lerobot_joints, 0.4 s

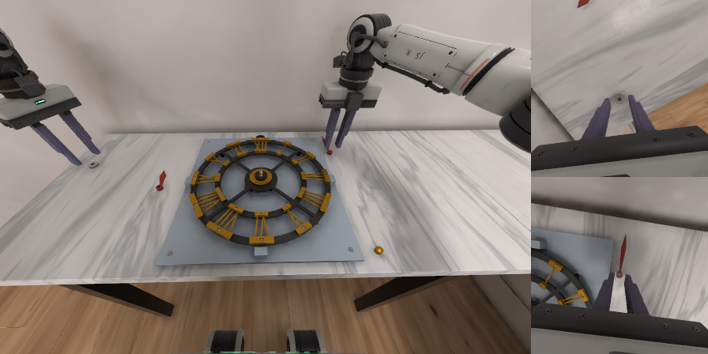R joints 101 24 -94 55 -82 96 31, 599 -205 40, 0 0 -100, 2 -100 0, 23. L joints 104 53 -96 52 -86 99 67, 539 504 42, -1 -1 -100, -93 36 0, 40. Torso joints 204. Base. Head 0 46. Camera 151 0 354, 70 0 -72, 0 -100 0
{"right_j1.pos": 101.0, "right_j2.pos": 23.5, "right_j3.pos": -93.7, "right_j4.pos": 55.4, "right_j5.pos": -82.0, "right_j6.pos": 96.5, "right_j7.pos": 30.8, "right_grip.pos": 18, "left_j1.pos": 103.6, "left_j2.pos": 53.5, "left_j3.pos": -95.9, "left_j4.pos": 52.0, "left_j5.pos": -86.2, "left_j6.pos": 99.4, "left_j7.pos": 67.4, "left_grip.pos": 32, "t1.pos": 203.8, "forward.pos": 0.0, "left.pos": 0.0, "turn_left.pos": 0.0, "pan.pos": -0.1, "tilt.pos": 45.9}

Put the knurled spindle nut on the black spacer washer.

{"right_j1.pos": 101.0, "right_j2.pos": 23.5, "right_j3.pos": -93.7, "right_j4.pos": 55.4, "right_j5.pos": -82.0, "right_j6.pos": 96.5, "right_j7.pos": 30.7, "right_grip.pos": 18, "left_j1.pos": 103.3, "left_j2.pos": 53.3, "left_j3.pos": -96.0, "left_j4.pos": 51.3, "left_j5.pos": -86.6, "left_j6.pos": 98.8, "left_j7.pos": 66.8, "left_grip.pos": 32, "t1.pos": 203.8, "forward.pos": 0.2, "left.pos": 0.0, "turn_left.pos": 0.0, "pan.pos": -0.1, "tilt.pos": 45.8}
